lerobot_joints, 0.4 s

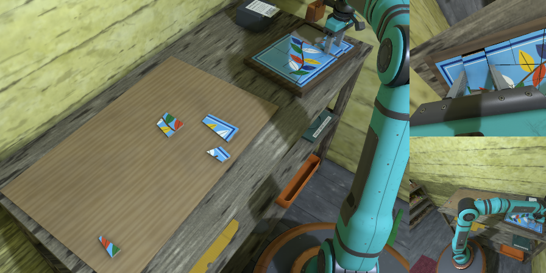R joints 49 15 94 0 71 -45, 538 -559 42, 0 0 -100, 7 100 0, 52. Camera 51 563 856, 47 -46 -76, -70 -72 0
{"j1.pos": 49.5, "j2.pos": 14.9, "j3.pos": 93.8, "j4.pos": -0.1, "j5.pos": 71.0, "j6.pos": -45.4, "grip.pos": 47}

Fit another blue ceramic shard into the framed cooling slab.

{"j1.pos": 49.7, "j2.pos": 14.8, "j3.pos": 94.3, "j4.pos": -0.1, "j5.pos": 70.6, "j6.pos": -45.6, "grip.pos": 43}
